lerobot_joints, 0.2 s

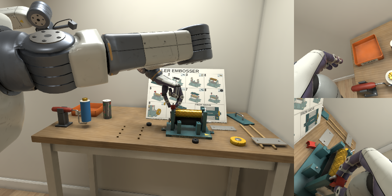R joints 119 75 -129 97 64 -113 120, 415 -583 125, -21 -9 -97, -28 -95 15, 16, tips 14 30 124, 23 61 125, 6 61 126, -10 43 56, -22 42 50. L joints 105 5 -81 94 -111 98 -94, 512 -97 276, 0 0 -100, -100 0 0, 96, tips 15 12 123, 21 -106 124, 4 -106 125, -13 -107 122, -28 -104 102. Torso joints 621. Base. Camera -299 -344 335, 96 -16 -24, -16 -99 1
{"right_j1.pos": 119.0, "right_j2.pos": 74.5, "right_j3.pos": -128.5, "right_j4.pos": 97.2, "right_j5.pos": 63.8, "right_j6.pos": -112.7, "right_j7.pos": 119.5, "right_grip.pos": 16, "right_thumb_x.pos": 14.1, "right_thumb_y.pos": 30.0, "right_thumb_z.pos": 124.3, "right_index_x.pos": 23.2, "right_index_y.pos": 60.5, "right_index_z.pos": 125.1, "right_middle_x.pos": 6.3, "right_middle_y.pos": 60.6, "right_middle_z.pos": 125.7, "right_ring_x.pos": -10.2, "right_ring_y.pos": 43.1, "right_ring_z.pos": 56.0, "right_little_x.pos": -21.8, "right_little_y.pos": 42.2, "right_little_z.pos": 50.5, "left_j1.pos": 105.4, "left_j2.pos": 4.7, "left_j3.pos": -80.8, "left_j4.pos": 93.9, "left_j5.pos": -111.2, "left_j6.pos": 98.2, "left_j7.pos": -94.1, "left_grip.pos": 100, "left_thumb_x.pos": 15.0, "left_thumb_y.pos": 12.0, "left_thumb_z.pos": 123.1, "left_index_x.pos": 21.1, "left_index_y.pos": -105.6, "left_index_z.pos": 124.2, "left_middle_x.pos": 4.0, "left_middle_y.pos": -106.2, "left_middle_z.pos": 125.3, "left_ring_x.pos": -12.6, "left_ring_y.pos": -106.9, "left_ring_z.pos": 121.5, "left_little_x.pos": -28.2, "left_little_y.pos": -104.4, "left_little_z.pos": 102.2, "t1.pos": 621.4, "forward.pos": 0.0, "left.pos": 0.0, "turn_left.pos": 0.0}

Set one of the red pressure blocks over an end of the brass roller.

{"right_j1.pos": 119.0, "right_j2.pos": 75.3, "right_j3.pos": -128.2, "right_j4.pos": 97.5, "right_j5.pos": 63.5, "right_j6.pos": -111.7, "right_j7.pos": 119.9, "right_grip.pos": 0, "right_thumb_x.pos": 17.2, "right_thumb_y.pos": 52.1, "right_thumb_z.pos": 117.2, "right_index_x.pos": 21.5, "right_index_y.pos": 50.7, "right_index_z.pos": 121.3, "right_middle_x.pos": 5.6, "right_middle_y.pos": 48.9, "right_middle_z.pos": 120.5, "right_ring_x.pos": -10.6, "right_ring_y.pos": 42.6, "right_ring_z.pos": 55.7, "right_little_x.pos": -21.4, "right_little_y.pos": 42.2, "right_little_z.pos": 50.4, "left_j1.pos": 105.4, "left_j2.pos": 4.6, "left_j3.pos": -80.8, "left_j4.pos": 93.8, "left_j5.pos": -111.2, "left_j6.pos": 98.2, "left_j7.pos": -94.2, "left_grip.pos": 100, "left_thumb_x.pos": 15.0, "left_thumb_y.pos": 12.0, "left_thumb_z.pos": 123.1, "left_index_x.pos": 21.1, "left_index_y.pos": -105.6, "left_index_z.pos": 124.2, "left_middle_x.pos": 4.0, "left_middle_y.pos": -106.2, "left_middle_z.pos": 125.3, "left_ring_x.pos": -12.6, "left_ring_y.pos": -106.9, "left_ring_z.pos": 121.5, "left_little_x.pos": -28.2, "left_little_y.pos": -104.4, "left_little_z.pos": 102.2, "t1.pos": 621.4, "forward.pos": 0.0, "left.pos": 0.0, "turn_left.pos": 0.0}
